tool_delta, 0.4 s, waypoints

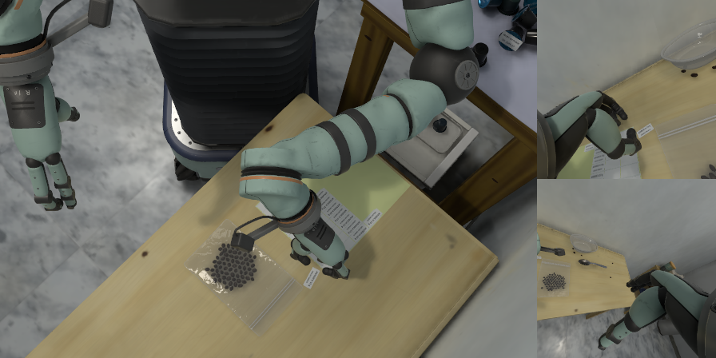R -212 560 204, 0 100 0, 2 0 -100, 81, tips 13 -10 103, 18 89 104, 3 90 105. L 73 819 126, -8 98 -19, -90 1 44, 10, tips 14 -23 91, 14 -56 92, 5 -36 62. Camera 859, 0 95 31, 100 0 0

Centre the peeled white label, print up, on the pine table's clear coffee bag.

R500500500500500500500 L500497545500500500501t500500500i500500500m500500501
